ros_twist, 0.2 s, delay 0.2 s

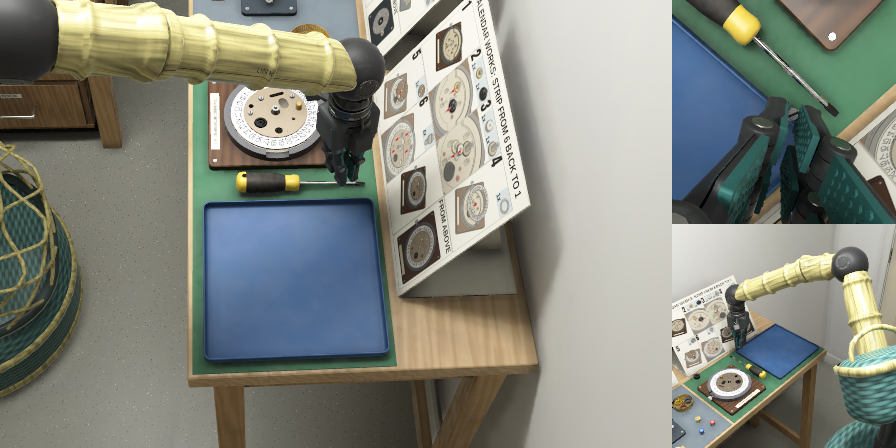R 781 -432 97, -1 -1 -100, 96 29 -1, 8. Camera 477 -1299 1396, 18 50 -85, 97 -23 7

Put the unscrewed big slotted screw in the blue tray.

twist: {linear: {x: 0.014, y: -0.076, z: -0.089}, angular: {x: -0.01, y: 0.00, z: -0.84}}
gripper: {position: 0.000}
